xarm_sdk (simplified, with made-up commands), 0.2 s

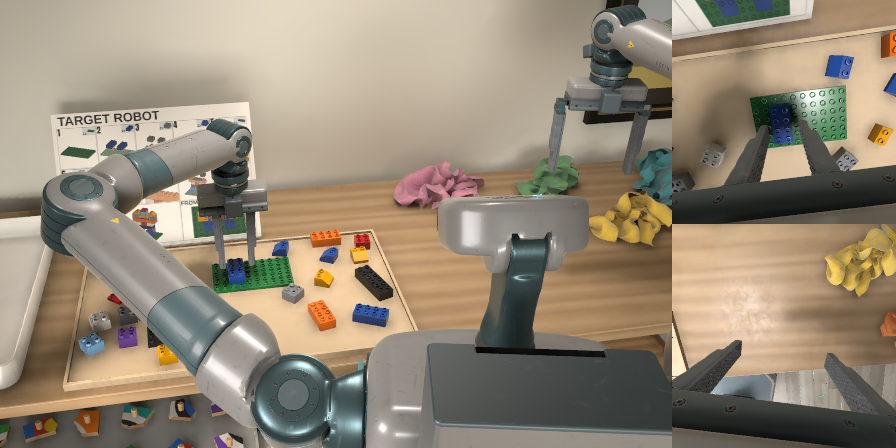R 654 -259 260, 0 0 -100, 0 -100 0, 128. L 605 412 56, 0 0 -100, 25 -97 0, 46. Base. Camera -571 167 859, 85 3 -52, 4 -100 1
right.set_servo_cartesian([653.7, -259.4, 259.7, 179.9, 0.1, 0.0])
right.set_gripper_position(850)
left.set_servo_cartesian([604.7, 412.2, 55.7, 179.9, -0.2, 14.3])
left.set_gripper_position(307)
base.move(0.0, 0.0, 0.0)

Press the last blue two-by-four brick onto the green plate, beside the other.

right.set_servo_cartesian([653.9, -259.7, 259.4, 180.0, 0.1, 0.0])
left.set_servo_cartesian([585.6, 366.6, 75.5, 179.9, -0.1, 26.3])
base.move(-0.2, 0.1, 0.0)
